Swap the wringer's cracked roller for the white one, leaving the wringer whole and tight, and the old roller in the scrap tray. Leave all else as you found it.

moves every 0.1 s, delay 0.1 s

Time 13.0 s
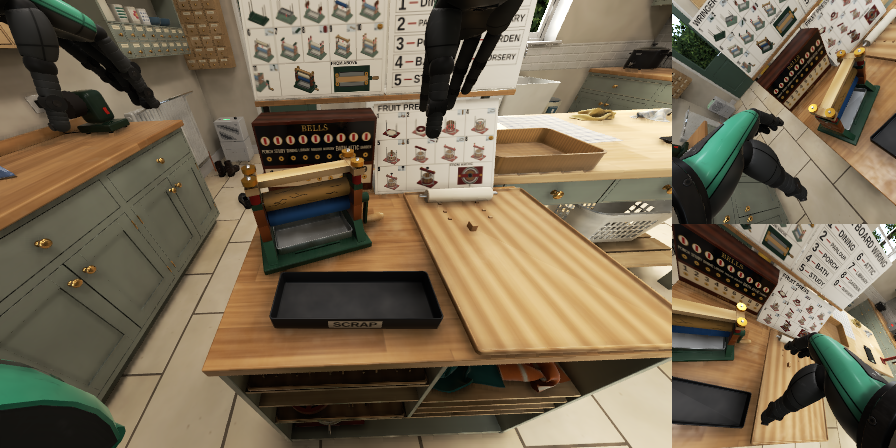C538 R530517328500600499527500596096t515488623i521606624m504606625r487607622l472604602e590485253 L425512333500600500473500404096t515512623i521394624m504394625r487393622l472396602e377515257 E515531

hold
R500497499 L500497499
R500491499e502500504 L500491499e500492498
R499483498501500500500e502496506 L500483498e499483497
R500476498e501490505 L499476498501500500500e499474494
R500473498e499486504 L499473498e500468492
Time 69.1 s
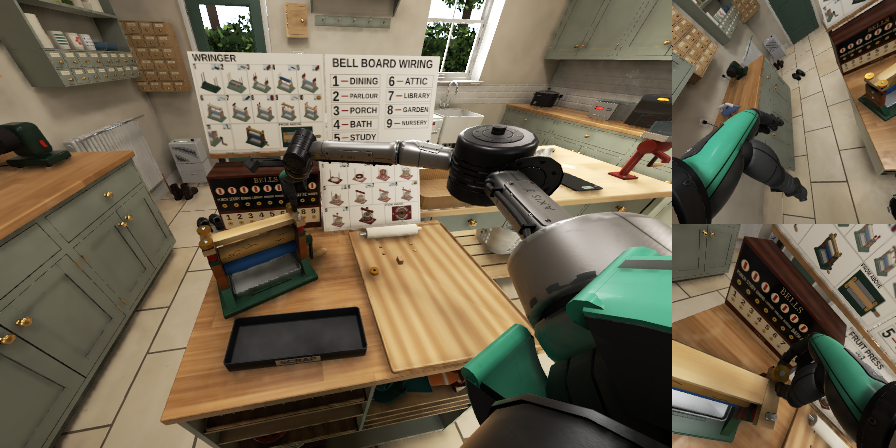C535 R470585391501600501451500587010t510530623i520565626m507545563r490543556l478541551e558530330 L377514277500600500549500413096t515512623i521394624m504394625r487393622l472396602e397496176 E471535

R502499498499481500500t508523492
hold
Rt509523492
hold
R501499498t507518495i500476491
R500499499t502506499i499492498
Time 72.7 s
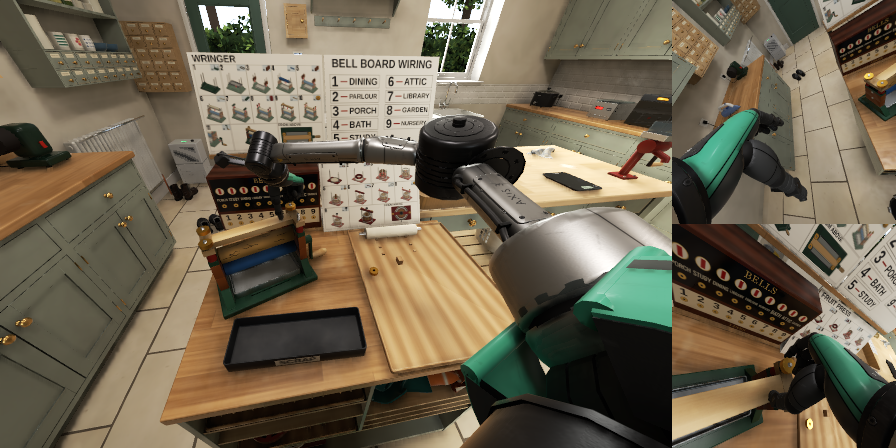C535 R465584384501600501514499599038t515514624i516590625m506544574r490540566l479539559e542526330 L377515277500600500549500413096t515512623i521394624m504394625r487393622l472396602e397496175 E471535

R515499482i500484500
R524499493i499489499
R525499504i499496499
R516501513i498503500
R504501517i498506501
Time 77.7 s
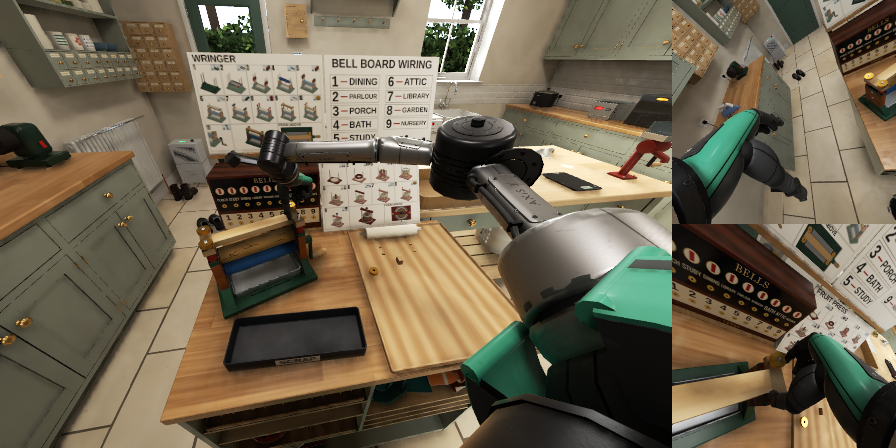C535 R470584386501600500515500599034t515514624i513583625m506544574r490540566l479539559e544526331 L377514277500600500549500413096t515512623i521394624m504394625r487393622l472396602e396496176 E471535

R483499488i503494500
R492500482i502490500e499495499 Le500500500
R503500479i501487500
R514499482i499485500
R524499492i499488500
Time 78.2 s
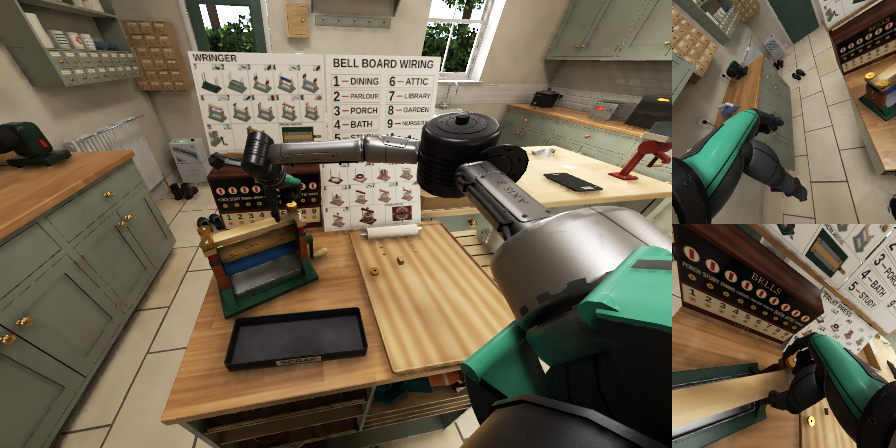C535 R466583380500600501513499599033t515514624i518580625m506544574r490540566l479539559e546525330 L377515277500600500549500413096t515512623i521394624m504394625r487393622l472396602e397496176 E471535

R525499504i498495500
R516501513i499502500
R505501517i499505500
R492500514i499506500
R485500511
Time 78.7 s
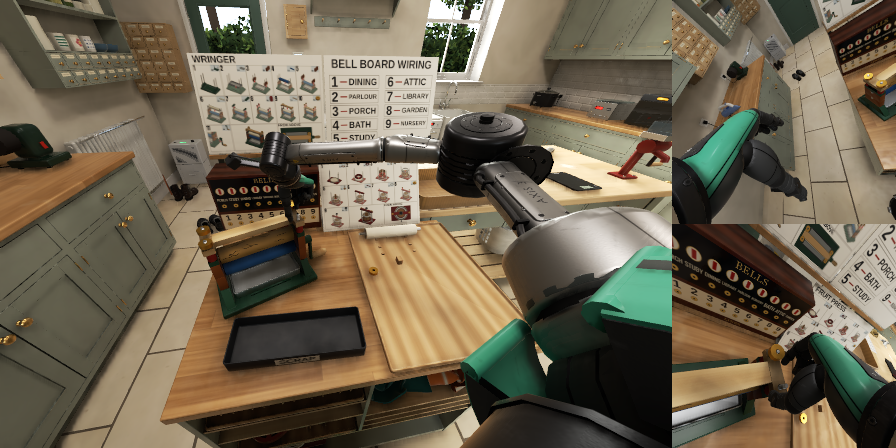C535 R473583384501600500514500599031t515514624i515576625m506544574r490540566l479539559e548525330 L377514277500600500549500413096t515512623i521394624m504394625r487393622l472396602e396496176 E471535

R488500514
R496501518
R501501514
hold
hold
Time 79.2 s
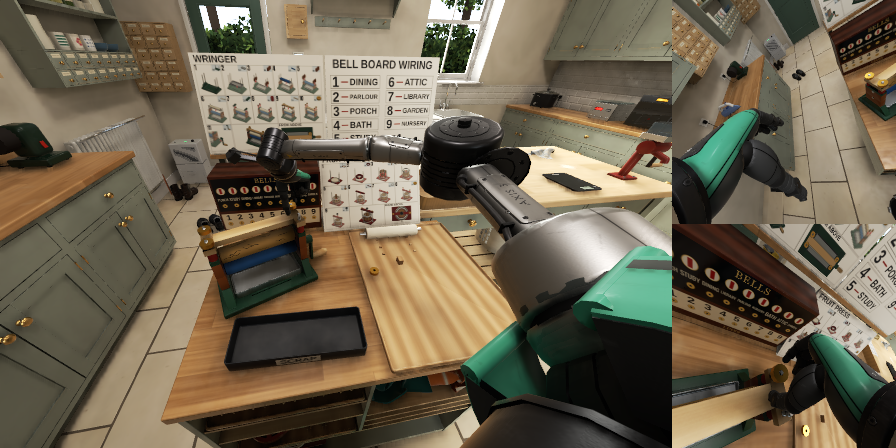C535 R470584392501600500514500599032t515514624i515579625m506544574r490540566l479539559e544526331 L377515277500600500549500413096t515512623i521394624m504394625r487393622l472396602e397496176 E471535

hold
Rt500503500i500497500
Rt500506500i500495500
Ri500495500
Ri500495500
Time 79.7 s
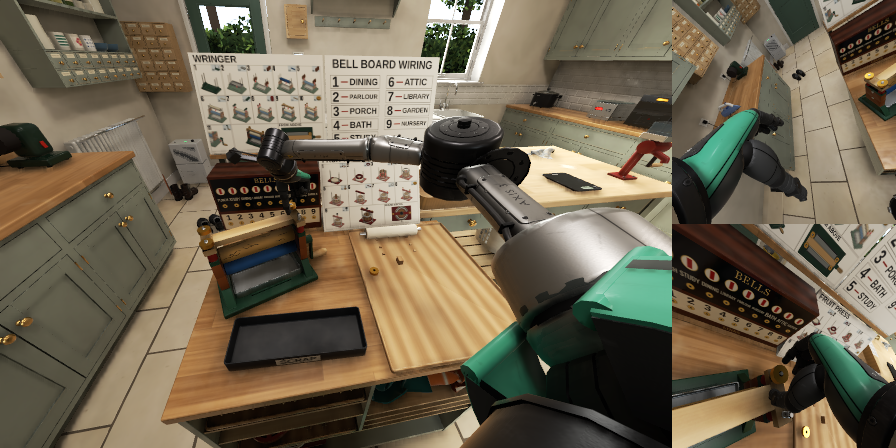C535 R470584391501600501514499599026t515519624i515576625m506544574r490540566l479539559e544526331 L377515277500600500549500413096t515512623i521394624m504394625r487393622l472396602e397496176 E471535

Rt500503500i500495500
Rt500503500i500495500
Ri500495500
Rt500503500i500495500
Rt500503500i500495500
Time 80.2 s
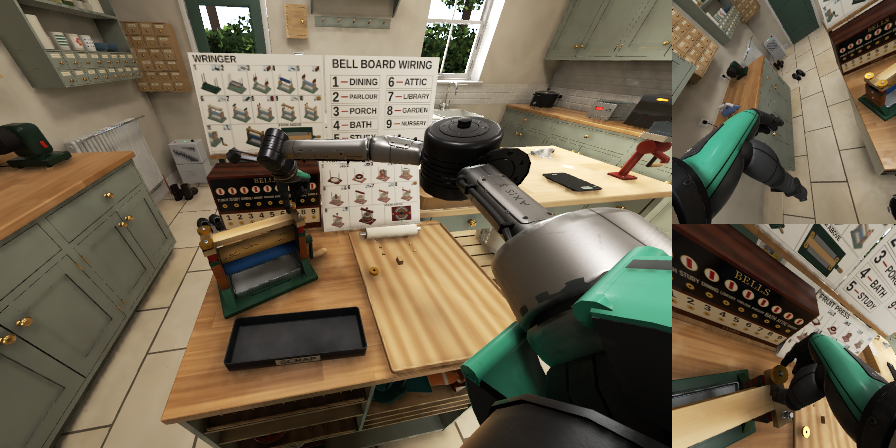C535 R470584391501600501514499599019t515523624i515569625m506544574r490540566l479539559e544526331 L377515277500600500549500413096t515512623i521394624m504394625r487393622l472396602e397496176 E471535

Rt500503500i500495500
Rt500503500i500495500
Rt500503501i500499500
Rt500503500
Rt499502500i500495499
Rt500507498i501489497m500500498r500500498l500500499
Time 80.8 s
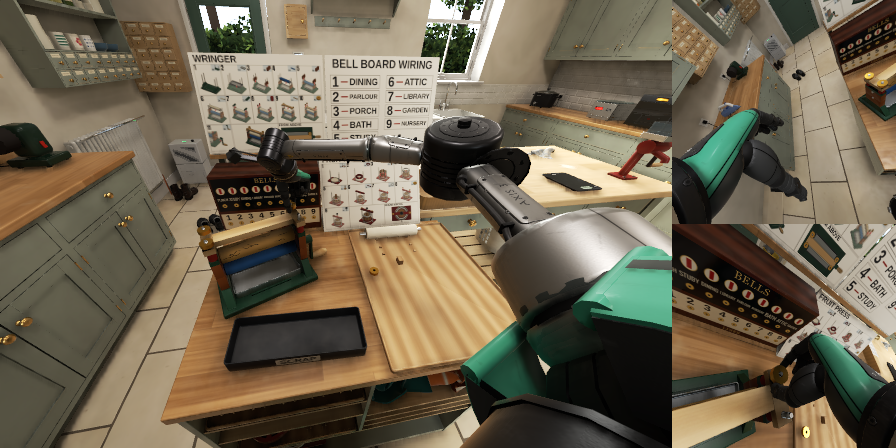C535 R470584391501600500514499599014t515526625i515567626m506544574r490540566l479539559e544526331 L377515277500600500549500413096t515512623i521394624m504394625r487393622l472396602e397496176 E471535

Rt501511497i502484496m500500497r500500497l501500497
Rt501513496i502483495
Rt501514496m500500497r500500497
Rm500500497r500500497l501500498
Rm500500497l500500498
Rm500500497r500500497l500500498
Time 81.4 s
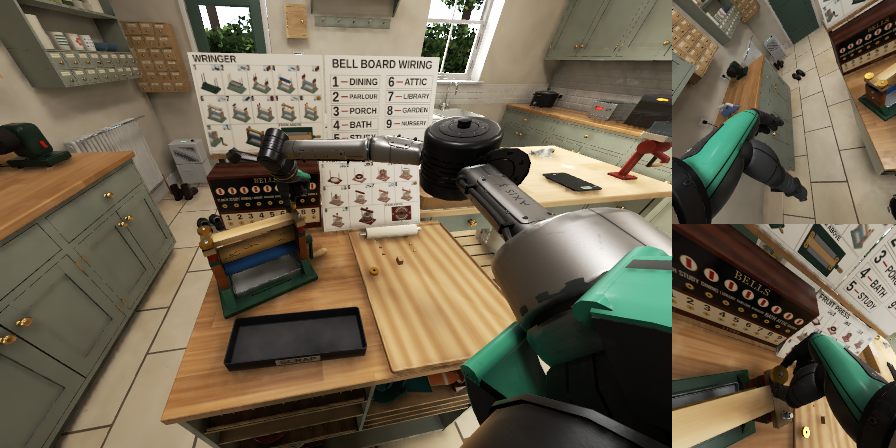C535 R470584392501600501514499599012t515527624i515564625m506544568r490540561l479539555e544526331 L377515277500600500549500413096t515512623i521394624m504394625r487393622l472396602e397496176 E471535

R500499500500499500500m500500497r500500497l500500498
R500498500500493500500
R500497499500486500500m500500497r500501497l500501498
R500495499500483500500
R500494499500485501500
R500495499500491501500m500501498r499501499l500501499
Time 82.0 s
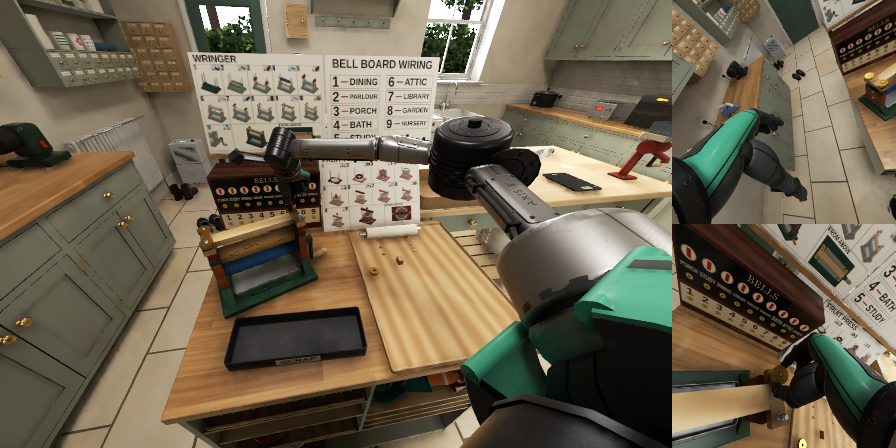C535 R470583392501600501495500600012t515527624i515564626m506544564r491541557l479540552e549526331 L377515277500600500549500413096t515512623i521394624m504394625r487393622l472396602e397496176 E471535

hold
hold
R500487499t501513497r500501499l500501499
R501476499
R505476502
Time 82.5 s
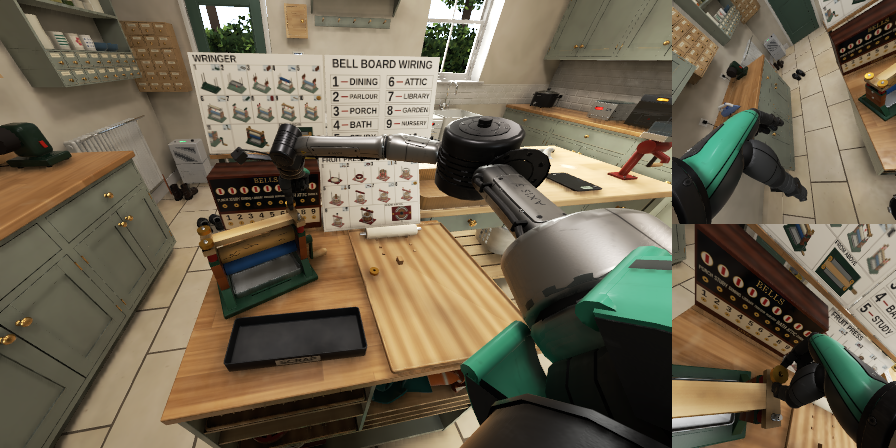C535 R470579391500600501489499599013t515527624i515564626m506545562r490542556l478542551e551524330 L377515277500600500549500413096t515512623i521394624m504394625r487393622l472396602e397496176 E471535

R510485505
R519492511
R527499515500499500500
R533508515
R535516511500499500500
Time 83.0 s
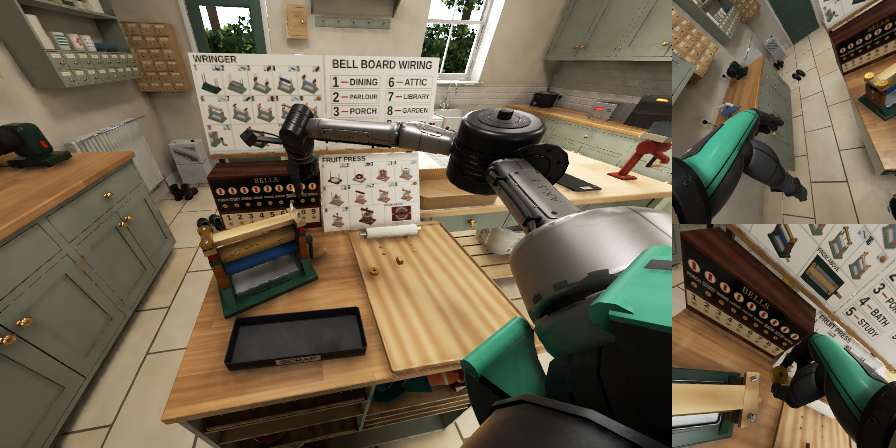C535 R479574396500600501489499599013t515526624i515564625m506545562r490542556l478542551e558524330 L377515277500600500549500413096t515512623i521394624m504394625r487393622l472396602e397496176 E471535

R535526505500499500500
R535534501500499500500
R534540498500499500500
R534541498500499500500
R535542498
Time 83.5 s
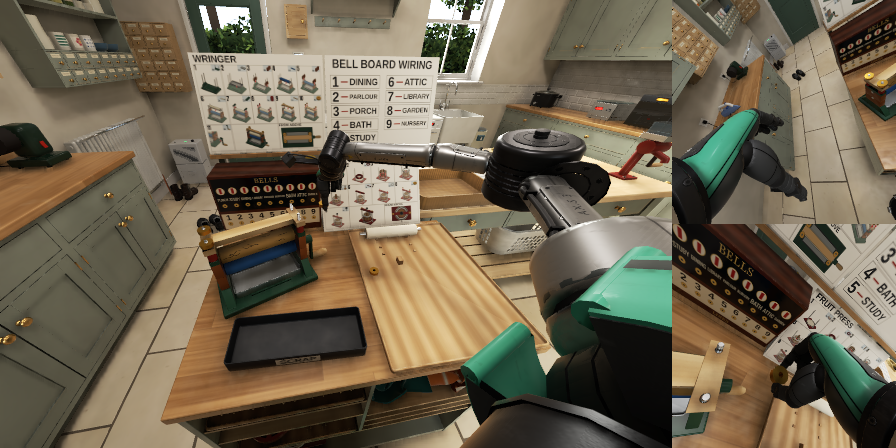C535 R495588398500600501487499599013t515526624i515564625m506545562r490542556l478542551e570530328 L377514277500600500549500413096t515512623i521394624m504394625r487393622l472396602e397496176 E471535

R535541498500499500500
R535541497500498500500e522510490
R535541497e518508491
R535541498500499500500
R533540498
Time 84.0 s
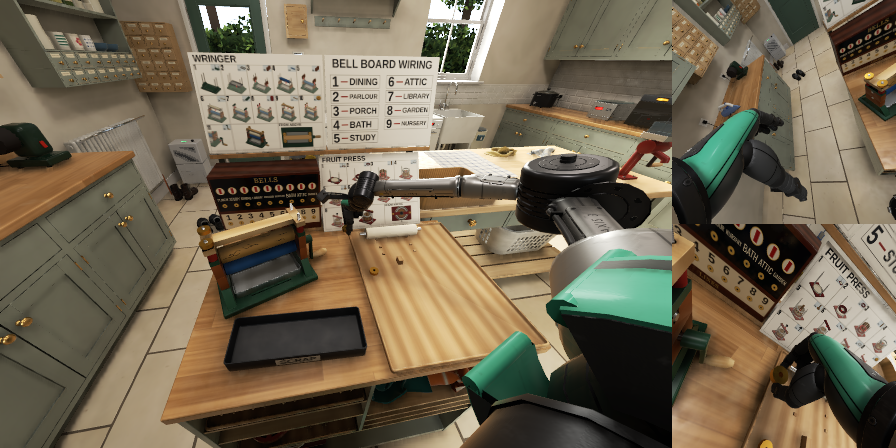C535 R515613397501600500485500599013t515526624i515564625m506545562r490542556l478542551e584537322 L377515277500600500549500413096t515512623i521394624m504394625r487393622l472396602e396496176 E471535

R527541498500499500500
R518539499
R510533500
R503525500
R500517500
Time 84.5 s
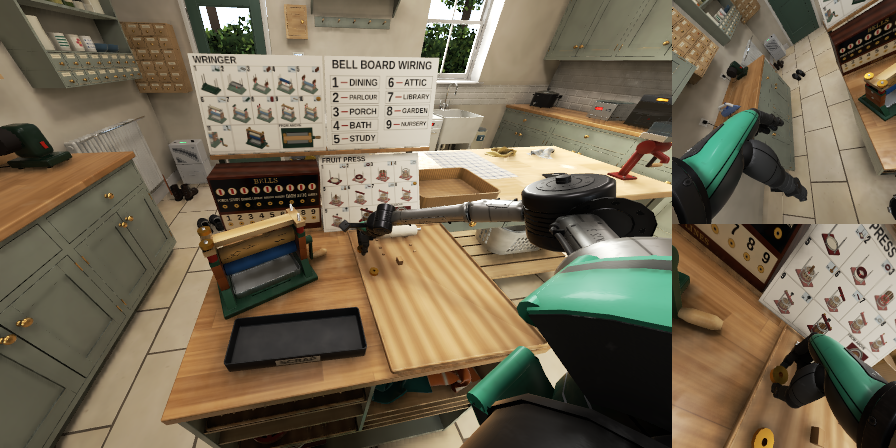C535 R526633396501600500483500599013t515526624i515564625m506545562r490542556l478542551e584544321 L377515277500600500549500413096t515512623i521394624m504394625r487393622l472396602e396496176 E471535

R500512499
R500506499
hold
hold
hold
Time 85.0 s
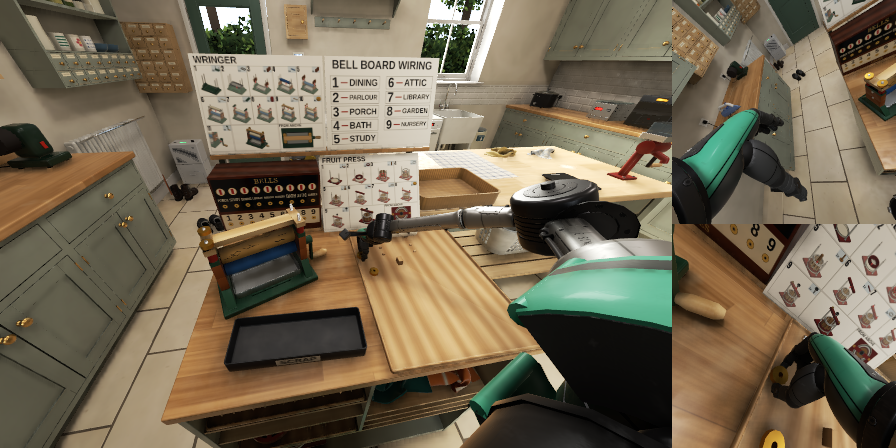C535 R526637396501600501483500599013t515526624i515564625m506545562r490542556l478542551e583545322 L377515277500600500549500413096t515512623i521394624m504394625r487393622l472396602e396496176 E471535

hold
Rt501511497i502489497
Rt500504499i500496499
Rt500499500i500501500
Rt500499500
Rt500498500i500502500
Rt500498500i500502500
Rt500495500i500508500m500500502r500499502l500499501
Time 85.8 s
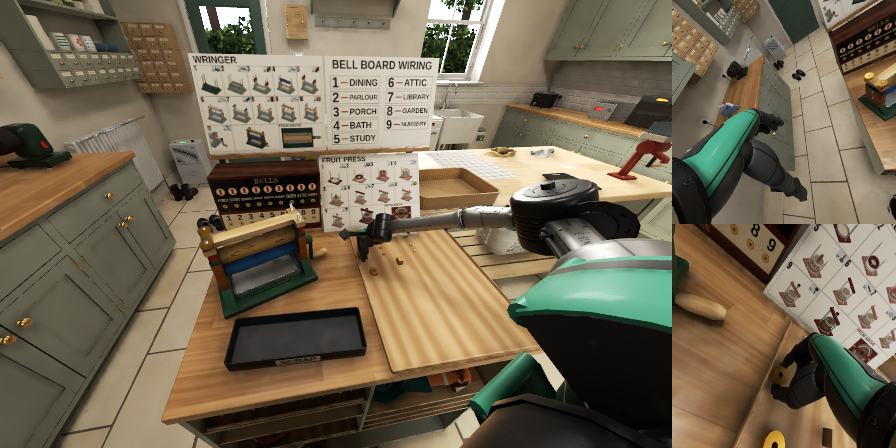C535 R526637396501600501483500599016t515524624i515565626m506545562r490542556l478542551e583545322 L377515277500600500549500413096t515512623i521394624m504394625r487393622l472396602e396496176 E471535

Rt500488500i500515500r500497503
Ri500517499m500498507r500498506l501498505
Rt500493500i500511499m500498508l501499503
Ri500502500m500499508l501499506
Rt500501500i500497501r500500502l500499504
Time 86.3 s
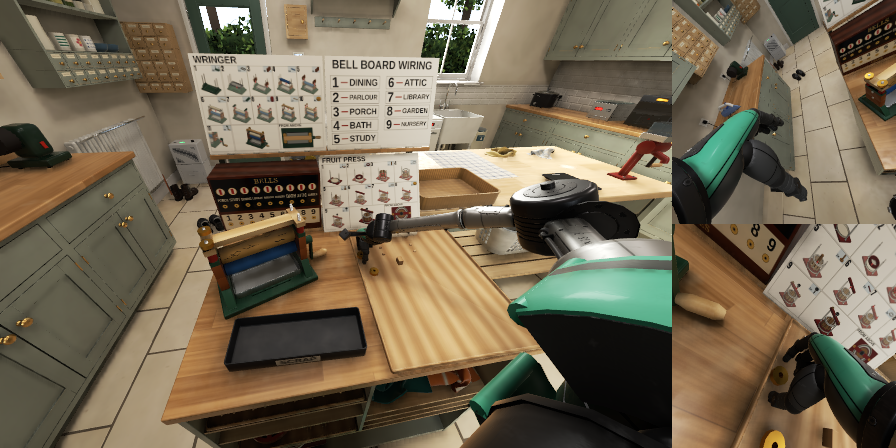C535 R526637396501600501483500599035t515513624i515583625m506543570r490540562l479540555e583545322 L377515277500600500549500413096t515512623i521394624m504394625r487393622l472396602e396496176 E471535

Rm500501503r500500502l500499504
Ri500498500r500500502l500500502
R500497500t500501500r500500503
R500485500t500505500i500495500r500500502
R499471500t500501500i500499500
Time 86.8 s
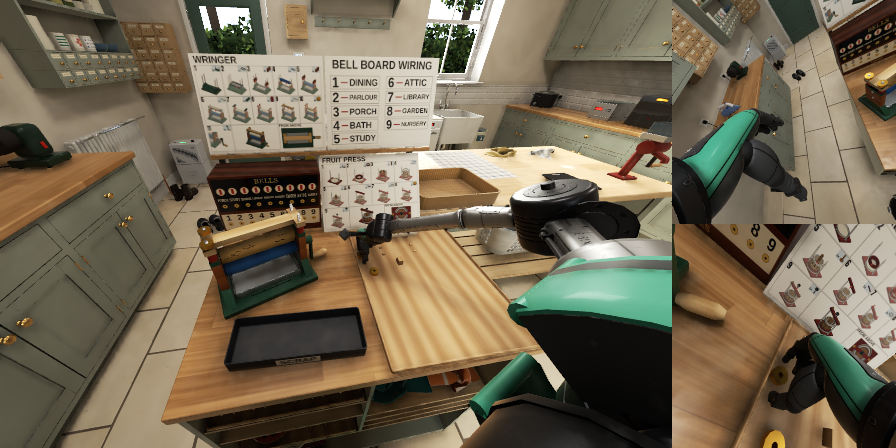C535 R526636396501600500483500599033t515514624i515579625m506544574r490540565l478539559e584544321 L377515277500600500549500413096t515512623i521394624m504394625r487393622l472396602e396496176 E471535

R492460498i500501500
R484455495500501500500t500498500i500502500
R476454493
R470455492499501500500e493485505
R467456491499501500500
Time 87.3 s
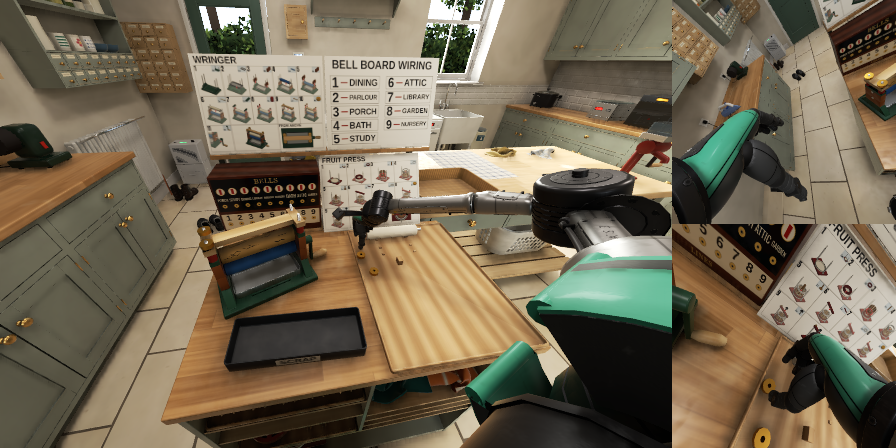C535 R518615394500600501485499599032t515514624i515579626m506544574r490540566l478539559e586537321 L377515277500600500549500413096t515512623i521394624m504394625r487393622l472396602e396496176 E471535

R467456491499502500500
R468457491
R468457491500501500500
R466458489500501500500
R464460488500502500500
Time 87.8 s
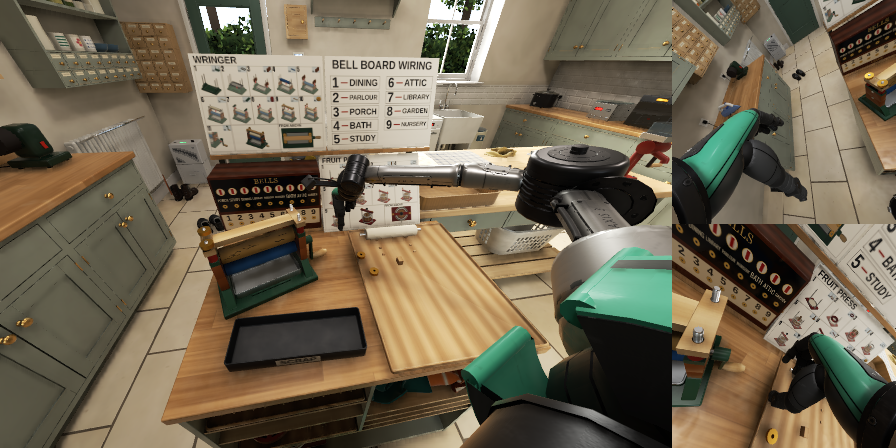C535 R501592390500600501487499599032t515514624i515579626m506544574r490540566l478539559e578531325 L377515277500600500549500413096t515512623i521394624m504394625r487393622l472396602e396496176 E471535

R461466485500502499500e472484509
R457473482500502499500e468484509
R454482478e464489509
R453489475499501500500e463490507
R453495473499502500500e460494506
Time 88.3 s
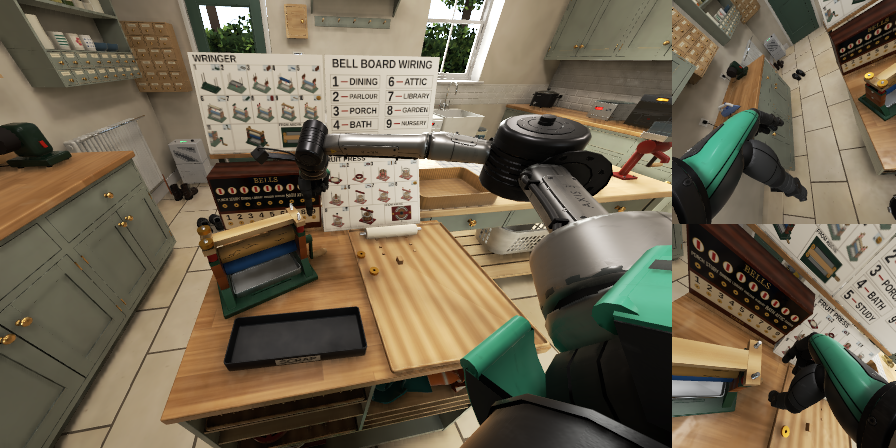C535 R479577380501600500490500600032t515514624i515579626m506544574r490540566l478539559e561524329 L377515277500600500549500413096t515512623i521394624m504394625r487393622l472396602e397496176 E471535

R453499472500502500500e459497504
R452500473e456498502
R452501473500501500500e455498499
R452500472500502501500e456499496
R453501472e454500493
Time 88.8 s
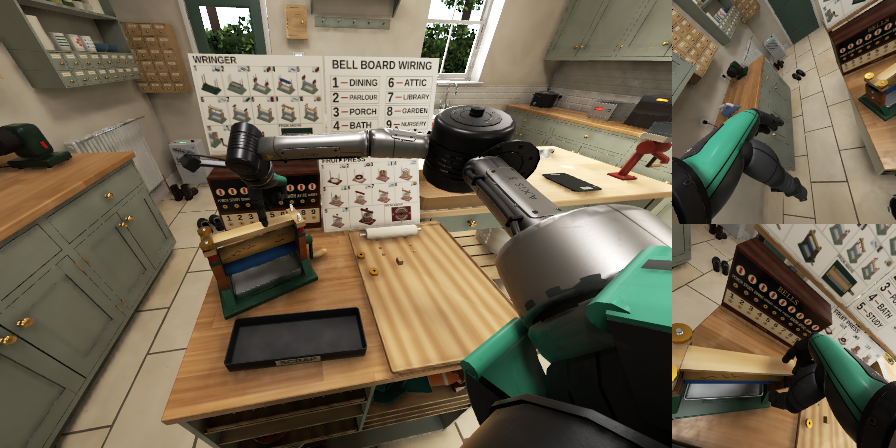C535 R454577366501600500493500600032t515514624i515579626m506544574r490540566l478539559e538523330 L377515277500600500549500413096t515512623i521394624m504394625r487393622l472396602e396496176 E471535

R454500473500501500500
R457499475500501500500
R463500478500501500500
R472500483
R481502489500501501500
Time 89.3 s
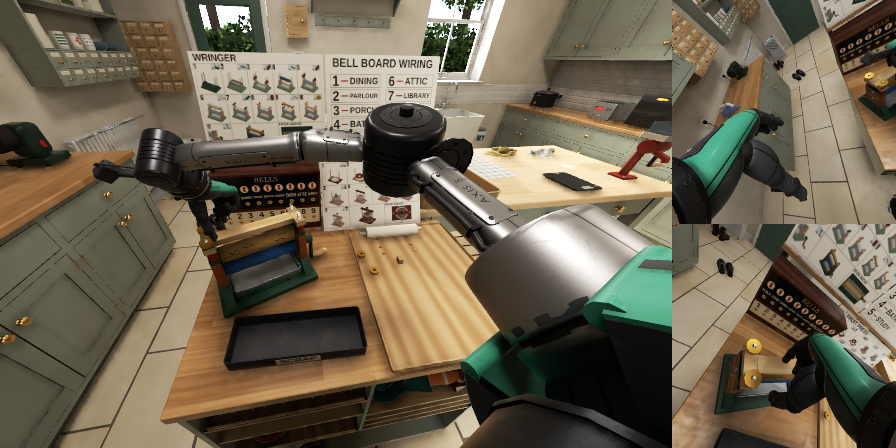C535 R432576353501600500496500600032t515514624i515579626m506544574r490540566l478539559e517522323 L378514277500600500549500413096t515512623i521394624m504394625r487393622l472396602e397495176 E471535

R489505493
R495504497
hold
hold
hold
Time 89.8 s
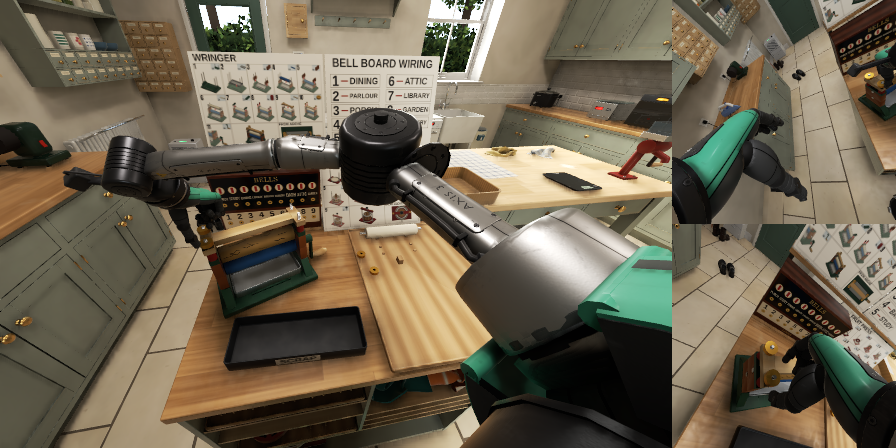C535 R427578350500600500496500600032t515514624i515579626m506544574r490540566l478539559e514523322 L377514277500600500549500413096t515512623i521394624m504394625r487393622l472396602e397496176 E471535

hold
R500508500
R501516500
R501517500
R501512500
R500507500
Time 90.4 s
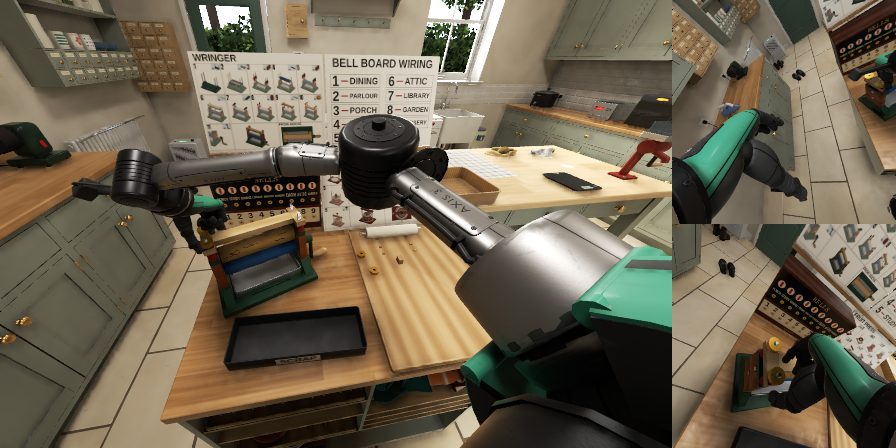C535 R427583350500600500497500600032t515514624i515579626m506544574r490540566l478539559e514526322 L377514277500600500549500413096t515512623i521394624m504394625r487393622l472396602e397496176 E471535

hold
hold
hold
Rt500503500i500497500
Rt500505500i500495500
Rt500505500i500495500
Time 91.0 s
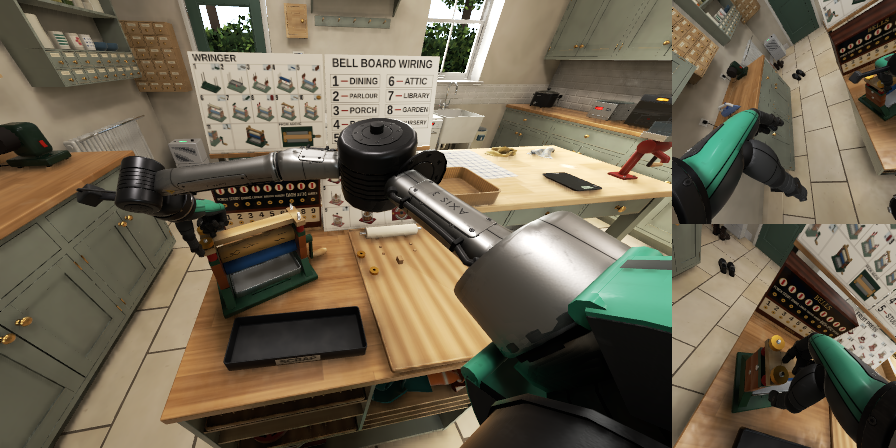C535 R427584350500600500496500600031t515515624i515578626m506544574r490540566l478539559e514526322 L377514277500600500549500413096t515512623i521394624m504394625r487393622l472396602e397496176 E471535

Rt500505500i500494500
Rt500504500i500494500
Rt500504500i500494500
Rt500504500i500494500
Rt500504500i500493500
